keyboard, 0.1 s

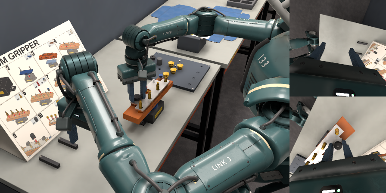R -24 599 803, 1 100 -1, -90 0 -44, 29. L -134 527 517, -2 100 -1, -88 -1 48, 76. Base. Camera 699, 0 60 80, 100 0 0

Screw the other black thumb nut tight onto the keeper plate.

R> r8 w2
